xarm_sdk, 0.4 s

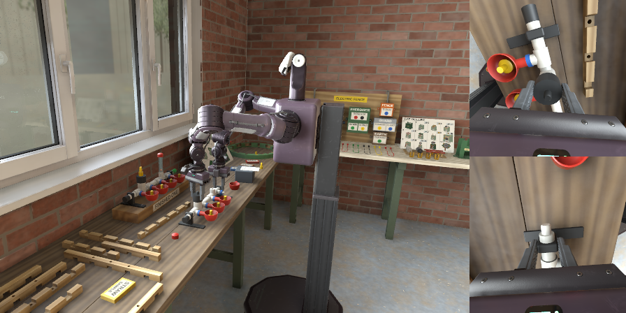R 451 -66 51, 0 0 -100, -100 2 0, 34. L 457 202 107, 0 0 -100, 94 -35 0, 46. Base. Camera -128 1502 692, 29 -92 -27, -95 -30 2
right.set_servo_cartesian([451.4, -66.3, 51.1, -180.0, -0.1, -91.1])
right.set_gripper_position(259)
left.set_servo_cartesian([456.7, 202.4, 107.3, -180.0, -0.2, 69.3])
left.set_gripper_position(352)
base.move(0.0, 0.0, 0.0)

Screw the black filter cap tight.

right.set_servo_cartesian([451.1, -66.1, 51.4, -180.1, -0.1, -91.1])
right.set_gripper_position(424)
left.set_servo_cartesian([456.2, 201.7, 107.4, -179.9, -0.2, 68.5])
left.set_gripper_position(460)
base.move(0.0, -0.2, 0.0)
